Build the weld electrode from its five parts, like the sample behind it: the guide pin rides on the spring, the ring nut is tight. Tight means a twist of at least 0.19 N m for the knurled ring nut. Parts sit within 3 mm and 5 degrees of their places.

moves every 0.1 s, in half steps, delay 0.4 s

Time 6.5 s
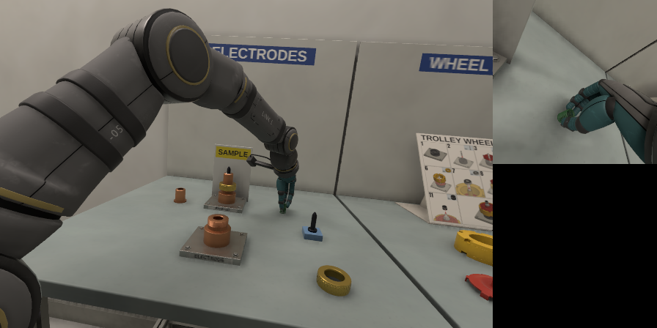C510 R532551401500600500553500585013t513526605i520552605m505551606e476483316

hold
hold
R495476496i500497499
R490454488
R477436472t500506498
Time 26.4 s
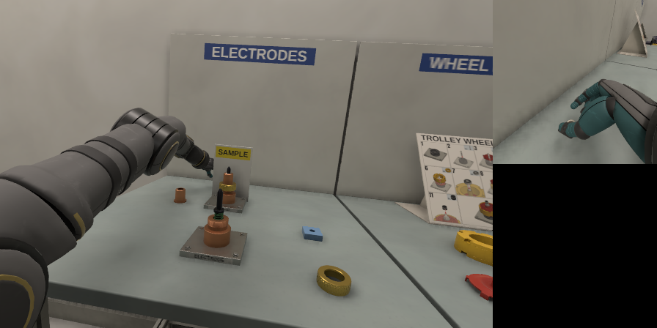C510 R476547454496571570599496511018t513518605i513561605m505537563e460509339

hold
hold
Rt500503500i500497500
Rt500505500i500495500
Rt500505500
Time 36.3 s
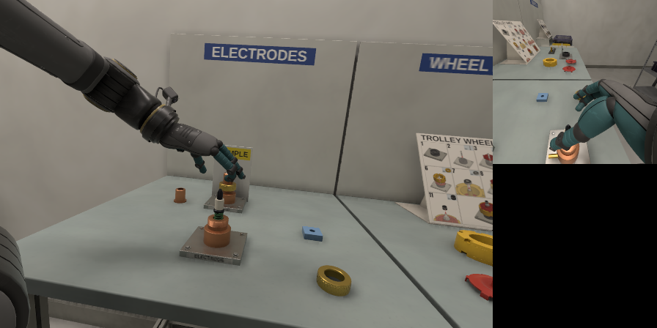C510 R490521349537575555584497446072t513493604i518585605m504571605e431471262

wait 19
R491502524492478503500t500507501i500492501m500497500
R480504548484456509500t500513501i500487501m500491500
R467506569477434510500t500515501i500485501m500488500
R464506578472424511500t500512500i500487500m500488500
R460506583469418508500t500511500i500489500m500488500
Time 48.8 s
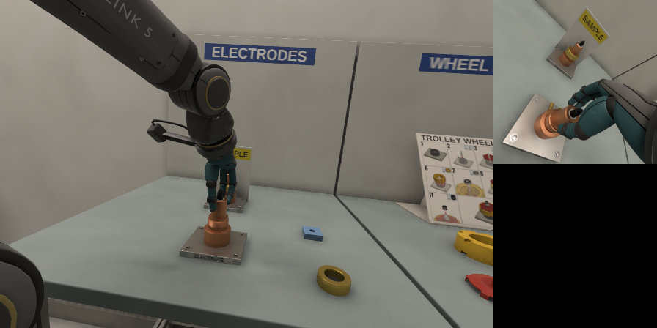C510 R490535350500600501535500594034t513516605i520562605m505562605e445468260

R535436488500470500500
R564464473498466499500
R589492463498462499500
R610518454500460500500
R619530451500458500500e548484576
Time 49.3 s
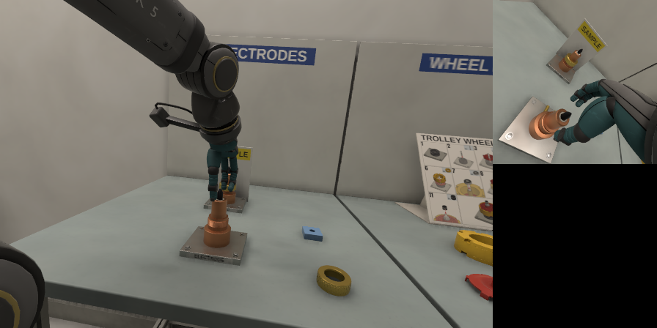C510 R491528349500600501526499597057t513505605i521575606m506574606e445469258

R622538448500458500500
R623540446500456500500
R622544448501456498500
R620550449501458496500
R607560455501466496500
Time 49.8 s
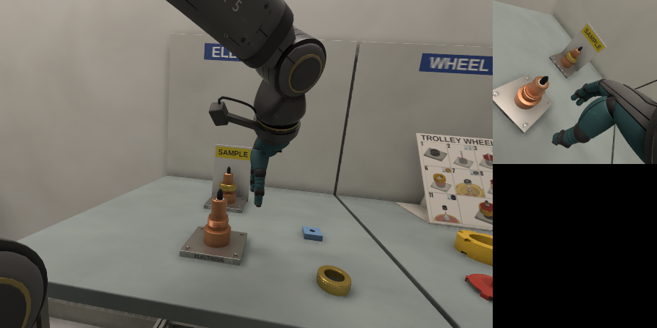C510 R510528341499600500499500600061t513502605i520576605m506576606e454467264

R590572461501478498500
R561574474
R535568486
R515546493
R505524498
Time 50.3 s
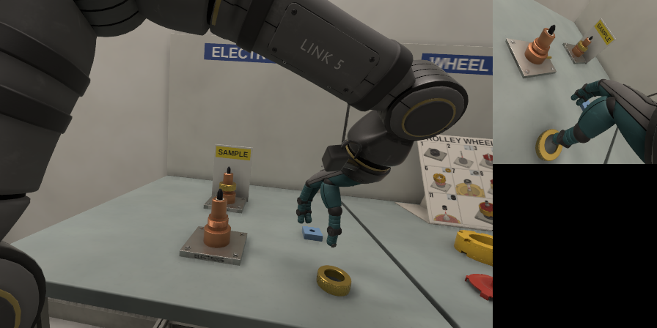C510 R534537331500600500472499596061t513502605i520576605m506576606e467470296

hold
hold
hold
hold
hold
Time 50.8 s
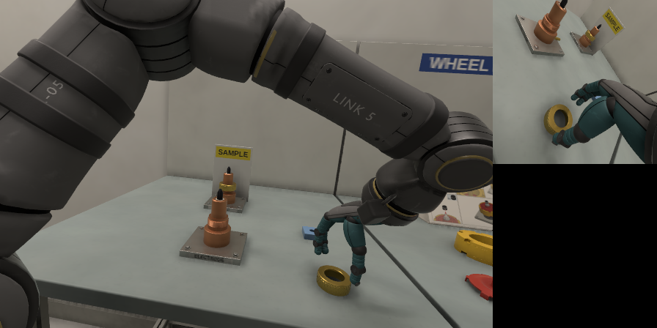C510 R540548328500600501469499595061t513502605i520576605m506576606e477476304

R500512500
R500526500
R500536500
R499536502
R500526500
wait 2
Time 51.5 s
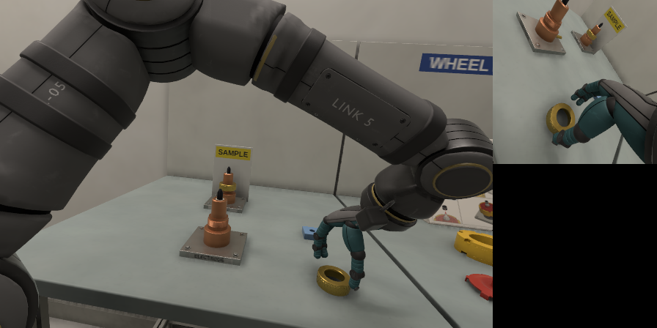C510 R540550328500600501469499595061t513502605i520576605m506576606e478477304

Rt500501500i500498500m500497500
R499500502t500507500i500492500m500492500
Rt500510500i500489500m500489500
Rt500510500i500496500m500495500
Rt500503500i500495500m500495500
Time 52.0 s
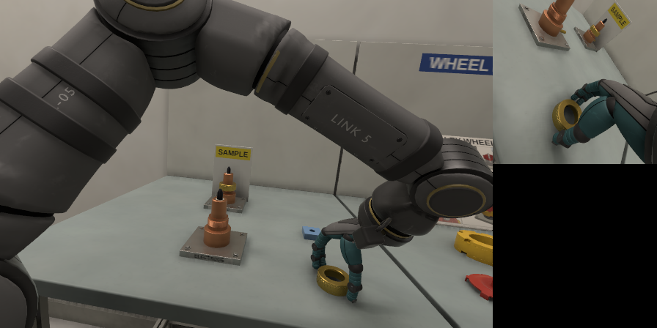C510 R540554328500600500469499595061t513502605i520576605m506576606e479478305

Ri499498499m500497499
Rt500511499i499492499m500492498
Rt501521496i499489498m500489497
Rt501525495i499489499m499489497
Rt502526494i499487498m499487497
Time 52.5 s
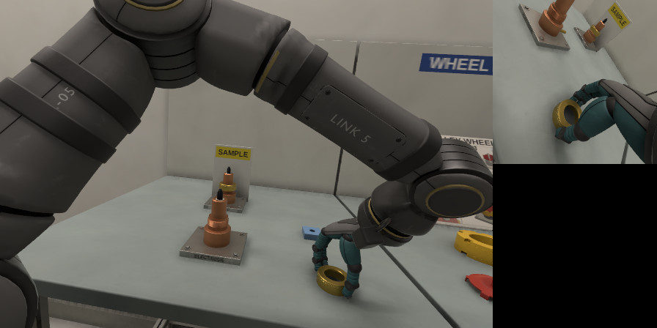C510 R540554328500600500469500595045t513510605i521568606m506568606e479478305

Rm499486497
Rt501524495m500486497
Rt501522496m500487497
Rt501519496i499489498m500489497
Rt500516498i499492499m500491498
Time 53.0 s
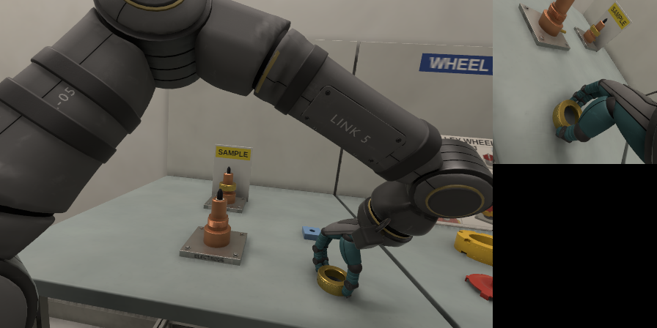C510 R540554328500600500469500595042t513511605i520566605m505566605e479478305

R499486502500492500500t500511499i499494500m500493499
R497462501500476500500t500510499i499495500m500494499
R490436505500458500500t500512498i499494499
R479418509498444499500t500514498m500493498
R461412517498436499500t501516498i499493499m500492498
R446412524500430500500t501519498i499492499m500491498
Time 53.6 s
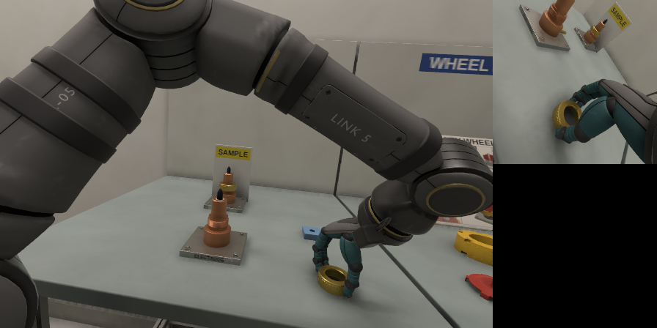C510 R540554328500600501467500594043t513510605i520565606m505565606e479478305

R430416533499426502500t501521497i499491499m500490498
R417422537499422502500m500490497
R404428543499420502500t501519497
R397436544500418500500t501517497m500491497
R394442547500418500500t501516498i499492499m500491498
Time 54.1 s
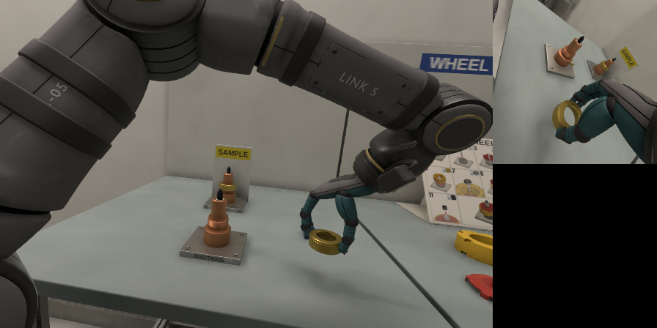C510 R533538331501600500433500574042t513510605i520565605m505565606e478476304

R392446549499416502500m500492498
R389454550499418502500
R387462549499420502500
R395486546499434502500e472492496
R410518539e478492491
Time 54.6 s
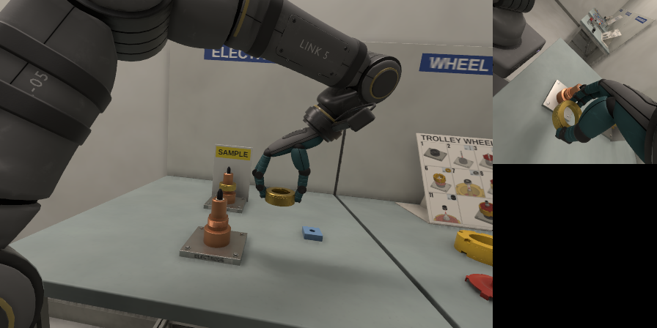C510 R514524339501600500404501526042t513510605i520565606m505565605e470473302

R438546528
R464558516
R485550507500498500500
R495532502
R500514500
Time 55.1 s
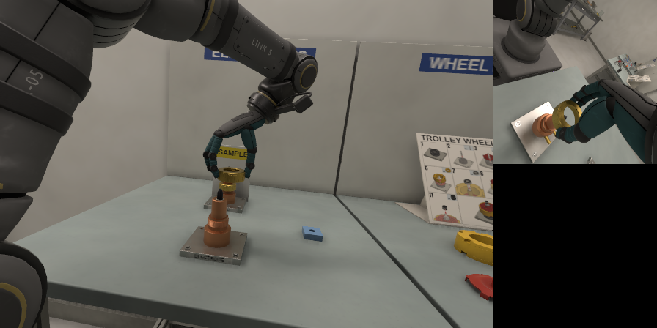C510 R493521348500600500402500481043t513510605i520565606m505565605e464471302

hold
hold
hold
R502508501
R500520500
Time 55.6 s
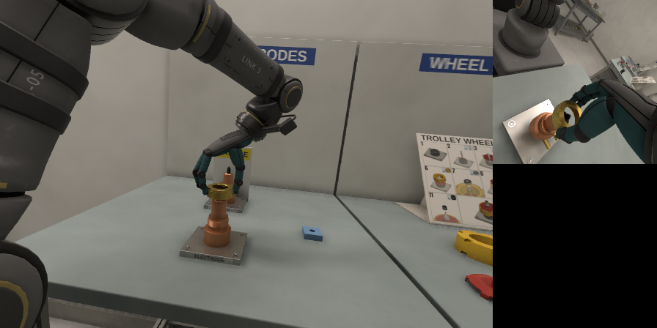C510 R490529350500600500402500479043t513510605i520565606m505565605e463471302

R500532500
R500536500
R500538500
R500538500
R500538500
R500534500
R500524500
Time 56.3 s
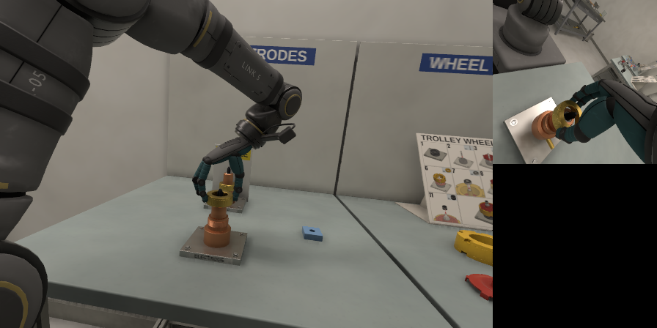C510 R490533350500600500402500480043t513510605i520565606m505565605e463471302

hold
R500504500
hold
hold
R501502503500528500500
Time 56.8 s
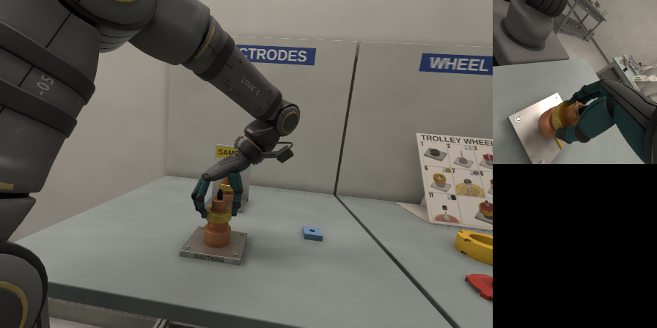C510 R490540350500600500402500480043t513510605i520565606m505565605e464472304

R501502503500558500500
R501502503500596500500t501518497
R501502503500620500500
R501500503500638500500
R501500503500644500500
R501500503502646501500
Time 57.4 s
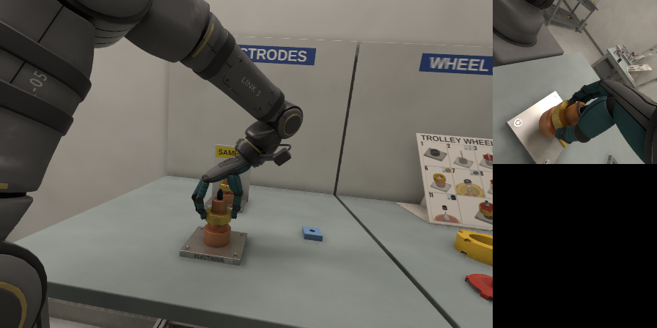C510 R490540350500600500400500497043t513510605i520565606m505565605e464471302

R501502503502646501500
R501502503502646501500
R503502503500644500500
R503500503501640498500
R503500503501636498500
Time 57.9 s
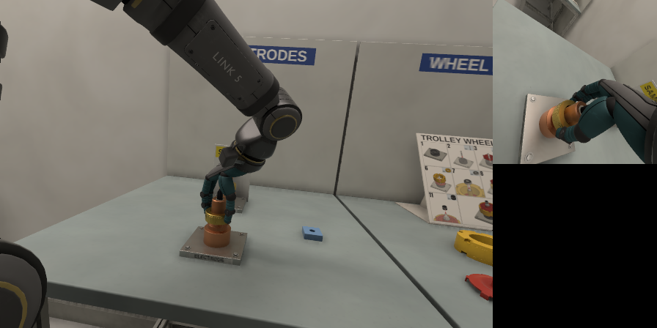C510 R490541350500600500439500579042t513510604i520565606m505565605e458466283

R503500503501634498500
R504500501501632498500t503517498m500491498
R504500501501634498500e383524571
R504500501501640498500
R504500501498644499500
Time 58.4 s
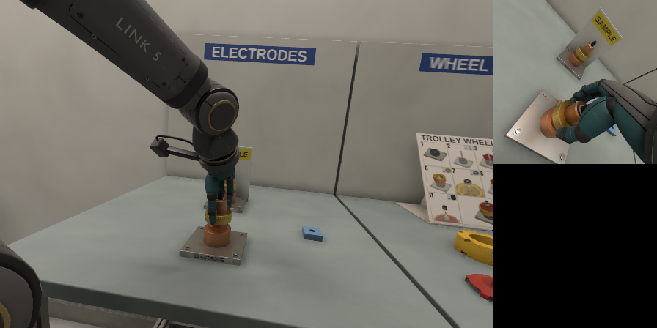C510 R490541350499600500533501594042t512510604i520565606m505566605e445467264

R504500501498646499500e441532621
R503500499498646499500
R503500499498646499500
R501500498500646500500e497548642
R500500500499646502500t502516498
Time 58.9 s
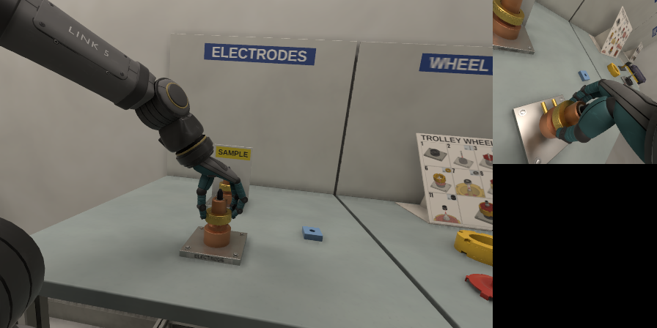C510 R491541350500600501596500528043t512510605i520565606m506566605e424472276

R500500500499646502500
R500500500499646504500
R500500500499634504500
R500500500499616504500t503515498i499493499m499493499
R500500500499586502500t501507500i500497500m500496500
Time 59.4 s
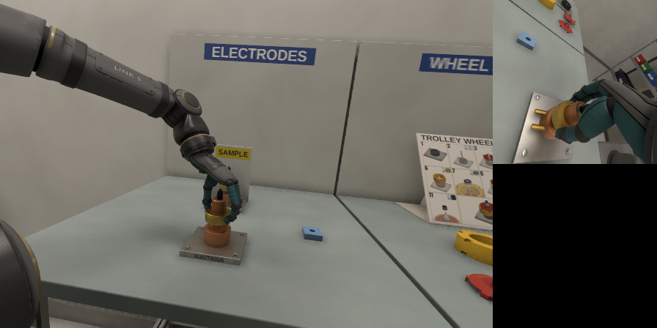C510 R491541350501600501574500433043t513510605i520565606m506565605e419480303

R499500502499554502500t501500500i500501500m501500500
R499500502501528503500t500499500m501501500
R499500502501512503500t501499500i500502500m500502500
Rt501498500i500502500m500502500
Rt500497500i500503500m500503500
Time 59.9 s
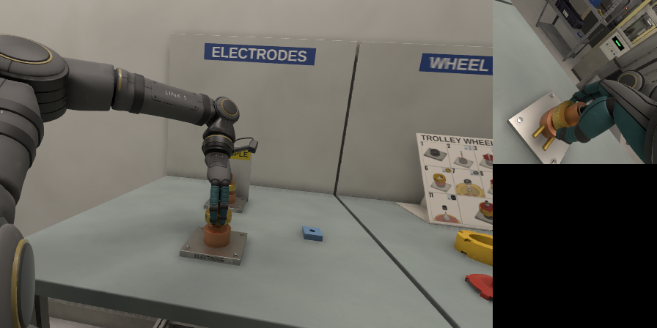C510 R491541349501600500501500400043t512509605i520565606m505566606e428491324

Rt500496500i500507500m500506500
Rt500498500
Ri499504500m499503500
hold
Rt500501500
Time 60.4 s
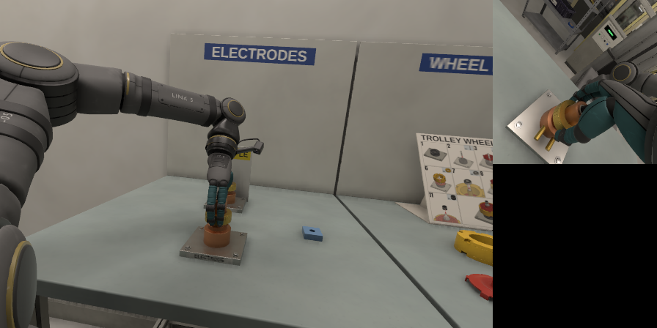C510 R491541349501600500492500400050t512506605i521568606m506569606e430492326

R501498498
hold
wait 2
R500500500500496500500
R500500500500474500500
R500500500500444500500e474476467
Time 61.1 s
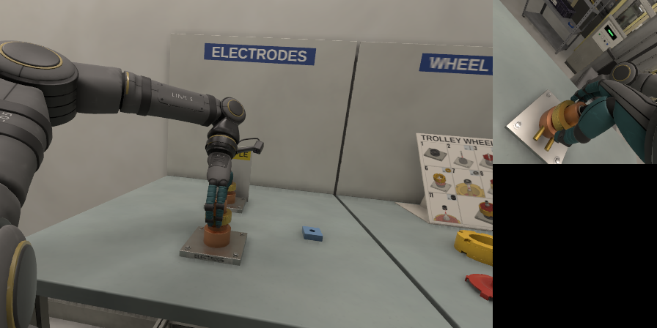C510 R491541349500600500492500400055t512506605i520573606m505573606e430492326

R502498501500406500500
R502498501500380500500
R502498501500362500500
R500500500498356499500
R499500502498352499500
R499500502498352499500
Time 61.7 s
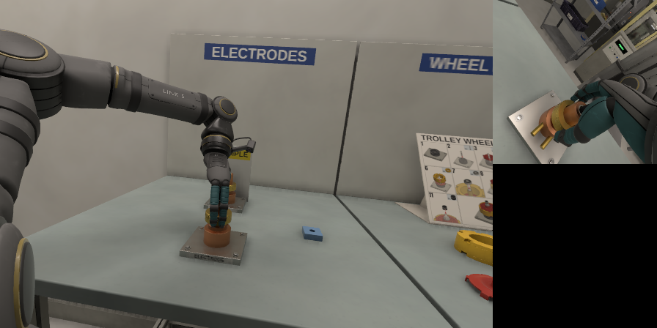C510 R490541349500600500517500401055t512506605i520573606m505573606e426489321

R499500502500352500500
R500502500500354500500
R500504500500354500500
R499504502501354498500
R501502503501356498500
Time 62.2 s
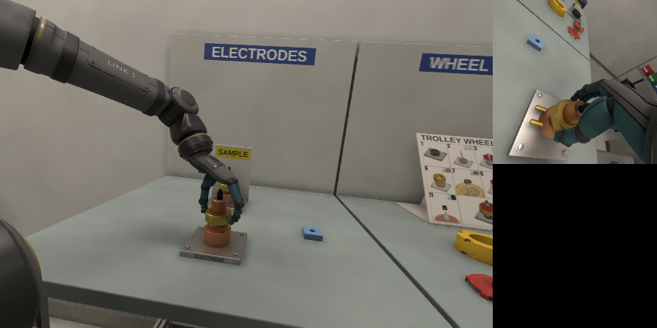C510 R490540349500600500592500460055t512506605i520573606m505573606e419477296

R502500501501360498500
R504502500501362498500
R504502500500362500500
R504502501500358500500e609488501
R504502501500356500500
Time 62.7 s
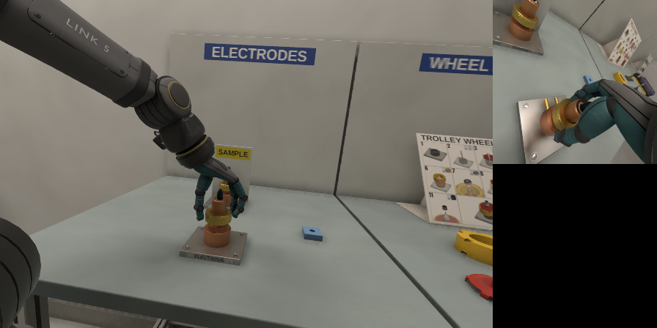C510 R490540349499600500582501558055t512506605i520573606m505573606e429470270

R503500503503354499500
R503498503504352500500
R503498503504352501500
R503498503502352501500
R501498503500352500500
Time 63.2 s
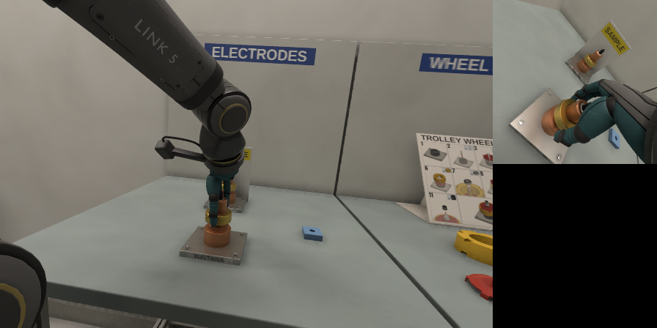C510 R490541349499600498498502600055t512506605i520573606m505573606e451467264

R502500501500352500500
R500500500499352502500
R500500500497354501500
R500500500497368501500
R502500501497388501500t500501500m500498500
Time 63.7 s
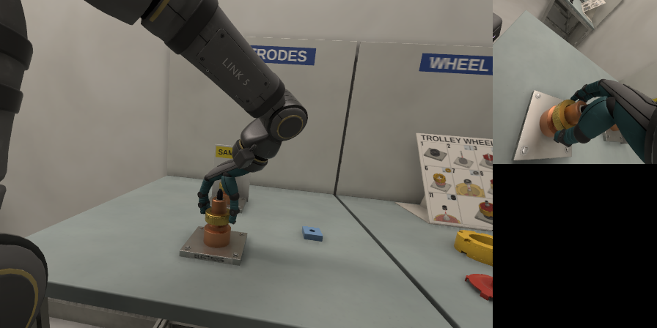C510 R490540350501600500413501550055t512506605i520573606m505573606e459467291

R502500501499422502500t500505500i500494500m500495500
R502500501499452502500i500491500
R500500500500478500500i500497500m500495500
R500500500t500499500i500496500m500495500
Rt501512499i500495499m500494499
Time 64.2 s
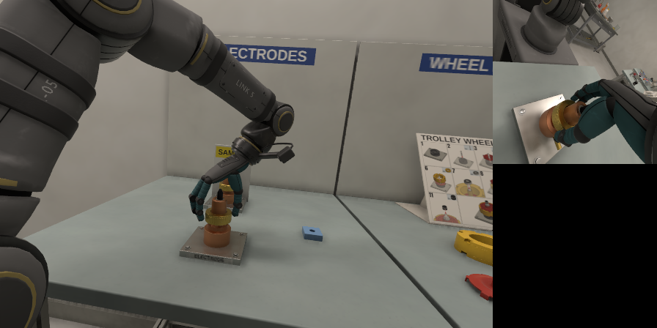C510 R490540350500600500410500457055t512506605i520573606m505573606e461474308

Rt502528494i499487497m500488496
Rt504542486i498481495m500482493
Rt503539487m500483494
R500498500500510500500t502536489i499482496m500483495
R500498500500534500500t501531491i499484497m500485496
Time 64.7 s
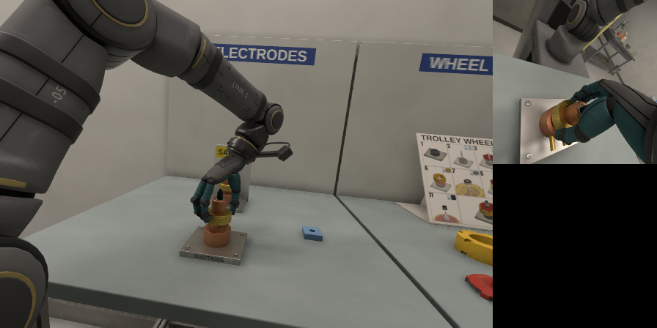C510 R490541350500600500421500439044t513510605i520566605m505566606e461474310

R500498500500568500500t500523495i499488498m500489497
R500500500500602500500t500515498i499492500m500492499
R500500500500626500500t500509499i499496500m500495499
R500500500500640500500t501507500i499497500m500496500
R500500500499646502500t501506500m500497500
R502498501501646503500t502508499m500496499
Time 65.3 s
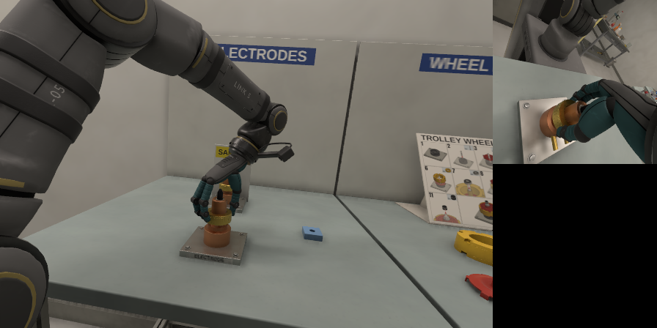C510 R490541350500600500413500451042t512511605i521566605m505566605e462474309

R502500501501646503500t502513498i499494499m500493498
R502500501500646500500t503521496i499490498m499490497
R500500500500646500500t503529493i498485497m499485496
R500498500500646500500
R500498500503646499500t503527494i498486498m500486497
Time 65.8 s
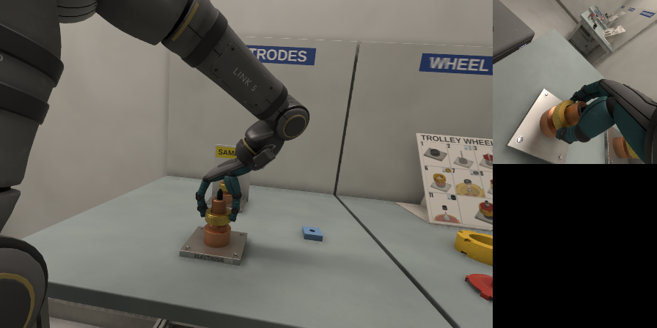C510 R490541350500600500409501542044t512510605i520566605m506567606e460468293

R502498501503642499500t503524495i499487498m500487497
R502498501501636496500t503521496i499489498m500489497
R502498501501634498500t503517497i499490499m500490498
R500498500501632498500t502513498i499492499m500492498
R500498500499636497500t502512498
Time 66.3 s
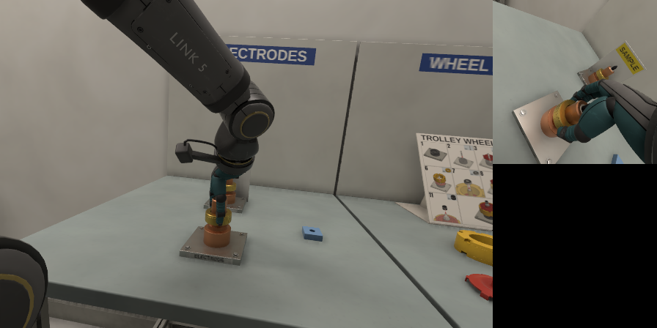C510 R490541350499600499489501599042t512512604i520566605m505567605e453466266

R502500501499640497500t502511499
R502500501497646497500t502513498i498491499m500490498e436518606
R502500501499648497500t502518497i498489498m500488497
R500498500499648497500t502521496i498488498m500488497e489516624
R500498500498648499500t501522496i498487498
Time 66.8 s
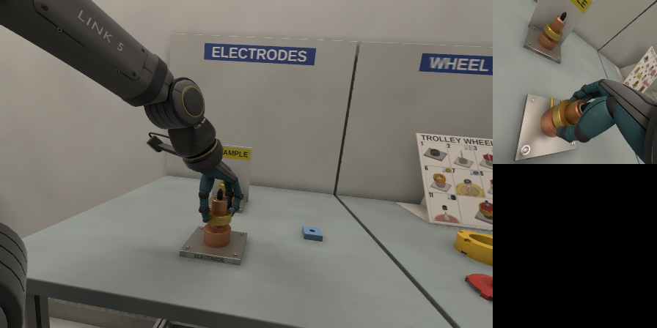C510 R490541350499600501574501567043t513512604i521567605m505568605e433469267

R500498500500646500500e502536640
R500498500500646500500t501521496i499488498
R500500500500646500500
R500500500499644502500t501519496i499489498
R500500500499628502500
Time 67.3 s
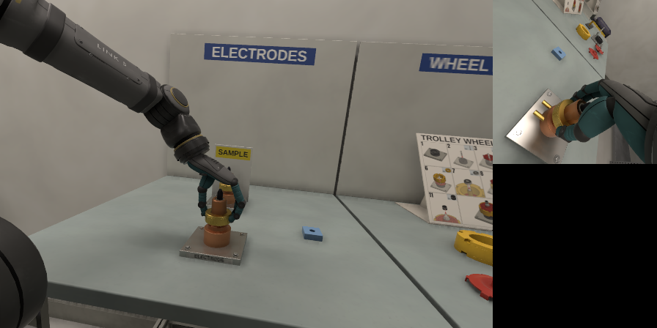C510 R490541350500600500596500472042t514512604i520566605m506567605e425472290

R500500500499608502500t500515498i498492499m499492498e546542575
R500498500499574502500t500506500i499497500m500497500
R500498500499546502500t500499500i500501500m500501500
Rt500499500
Rt500499500i500502500m500502500
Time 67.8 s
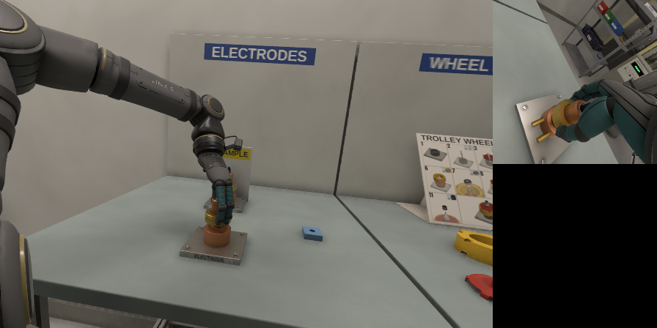C510 R490541350501600500527500404042t514512604i521566605m506567605e428484317

Rt500498500i500502500m500502500
Rt500495500i500505500m500505500
hold
Rt499497500i499503500
R503500499500488500500
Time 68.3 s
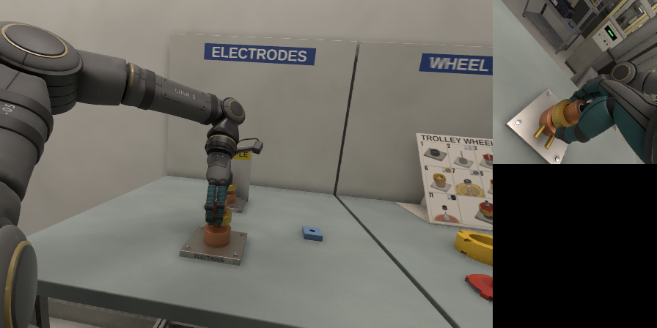C510 R490541350500600500493500400047t514509605i521568605m506569605e432487323

R503500499500462500500t499500500
R500500500500430500500
R500498500500396500500e459458427
R500498500500372500500
R502498501500358500500
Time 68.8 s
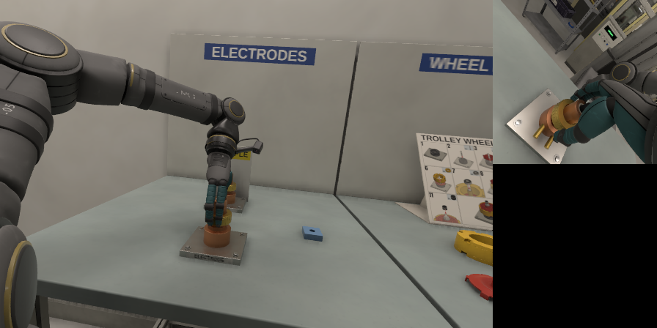C510 R490541350500600500494500400056t513505605i520573605m506573605e432487323

R502500501501354498500
R499500502501352498500
R499502502498352499500
R499504502498354499500
R500504500498354499500
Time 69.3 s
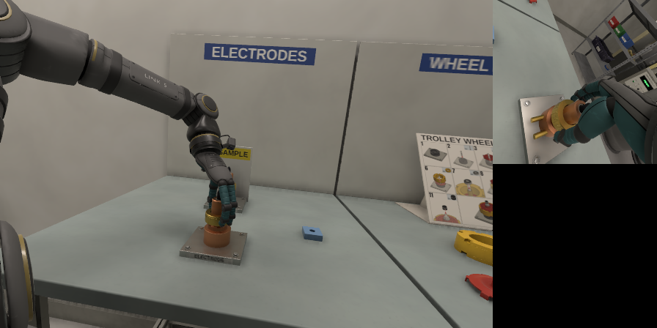C510 R490541350500600500558501419056t513505605i520573605m506573605e425479309

R500502500500354500500
R500500500500356500500
R502500501501360498500
R502500501501364498500
R504502501501366498500
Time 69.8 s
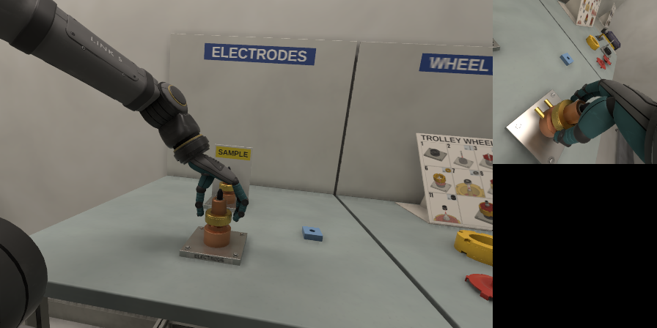C510 R490541350500600500600500508056t513505605i520573605m506573605e426471281

R504502501500366500500
R504504501500362500500
R504502501502358501500e584488549
R504500501502354501500
R504498501502354501500
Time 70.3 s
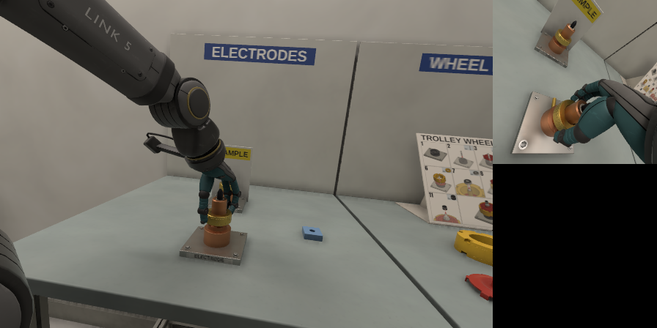C510 R490540350500600500549500587056t513505605i520573605m506573605e441468262

R504496501503352499500
R503498503502352501500
R501498503502352501500
R501500503499352502500
R500502500499352502500
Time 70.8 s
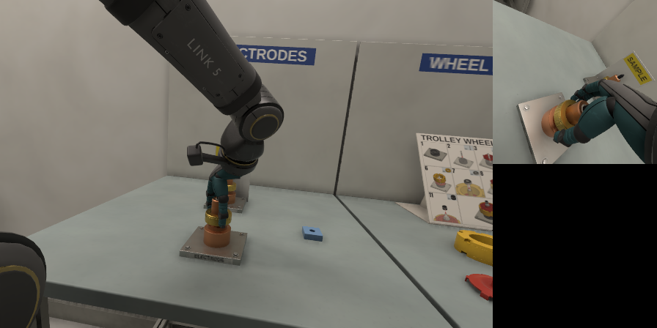C510 R490541349500600499455501589056t513505605i520573605m506573605e458466273

R501502498497356503500
R501502498497372503500
R500500500497394501500t500502500i500497500m500497500e512518530
R502500501499428502500t500504500i500495500m500495500
R502500501500458500500t500504500i500495500m500495500
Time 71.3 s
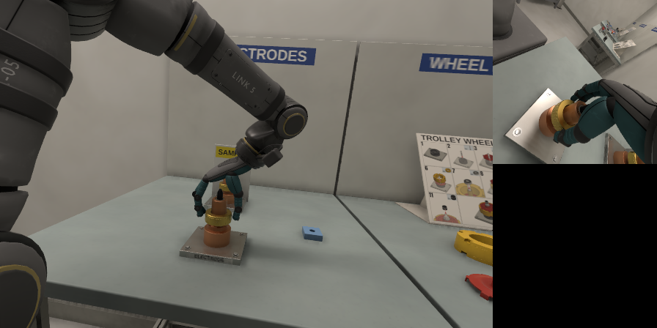C510 R490541350501600501400501507056t513505605i520573605m506573605e459471303

Rt500504500i500495500m500495500
Rt500504500i500496500m500495500
Rt500504500
Rt500508500i500496500m500496499
Rt501524496i499489499m499489497
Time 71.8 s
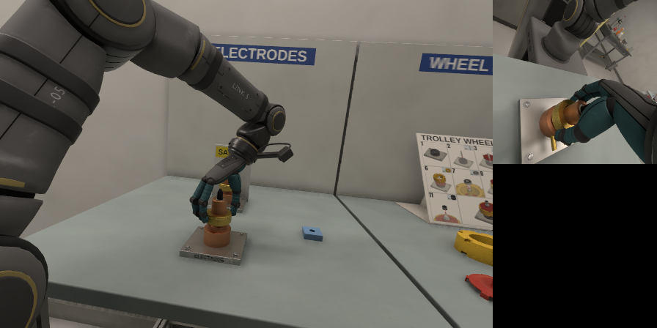C510 R490541350500600500419500441049t513508605i520569605m506569605e461475310

Rt503538489i498481496m499482494
R500498500500514500500t504539486i498480495m499481493
R500498500500540500500t504537488i498479495m500480494
R500498500500574500500t503532491i498483496m500483495
R500500500500608500500t502525494i499486498m500487497
R501500498500630500500t502519497i499490499m500490498
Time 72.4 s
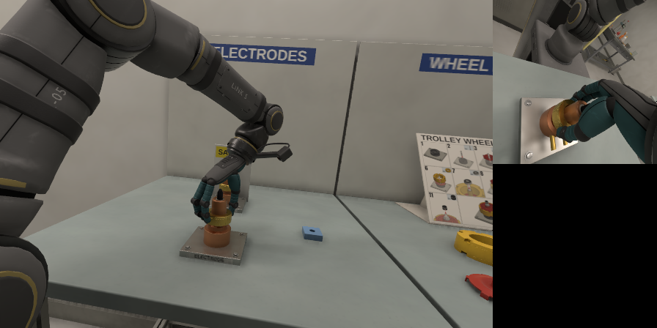C510 R490541350500600500421500439042t512512605i520566605m505566605e461475311

R500498500500642500500t502514498i499492499m500493499
R502498501502646501500t502511499i499494499m500494499
R502500501502648501500t503509499i499495499m500495499
R503500499502648501500t502507499i499496499m500496499
R501500498501648503500t502510499i499494499m500495499
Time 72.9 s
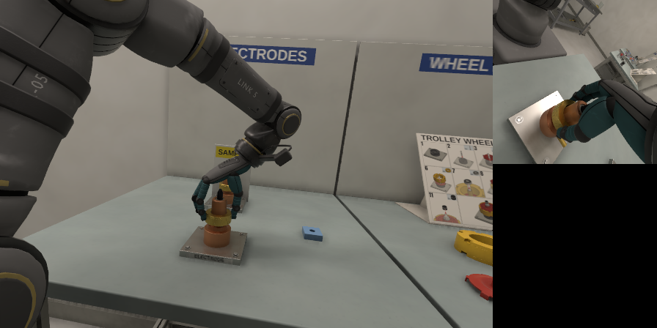C510 R490541350501600500400501496042t512511605i521566606m505566605e461472305

R501500498500646500500t502516498i499492499m500492498
R501498498500646500500t503523496i498487498m500488497
R501498498501644498500t504527494i498485498m499485496
R500498500503640499500t505526494
R500498500503636497500t505523495i499485498m500486497
